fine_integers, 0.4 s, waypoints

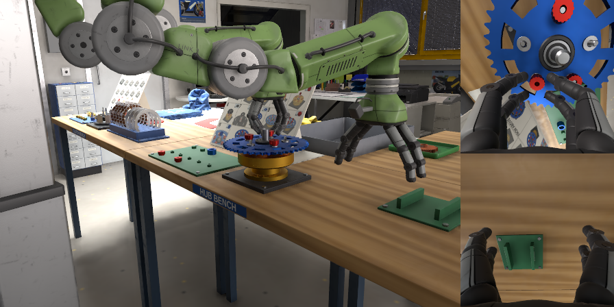R 459 -402 960, 0 0 -100, 16 99 0, 126, tips 19 -81 143, 18 80 143, -18 81 143, -18 -81 143. L 572 -34 979, 0 0 -100, -87 49 0, 29, tips 18 22 146, 18 -22 147, -18 -22 146, -18 21 147. Base. Camera -272 -695 1183, 70 67 -25, 69 -72 -3
45939,-40213,96043,2571,31306,-78,12610,1874,-8071,14268,1842,8024,14261,-1842,8111,14264,-1842,-8072,14258,57192,-3437,97892,15896,-27061,41,2877,1823,2233,14636,1842,-2245,14688,-1842,-2165,14645,-1842,2150,14676,0,0,0

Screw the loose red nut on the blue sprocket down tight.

45888,-40171,96067,2539,31327,-83,12610,1873,-8123,14277,1842,8095,14244,-1842,8073,14256,-1842,-8049,14306,56878,-4017,97913,15903,-27083,-13,1792,1823,1814,14636,1842,-1535,14690,-1842,-1572,14646,-1842,1540,14680,-46,49,2
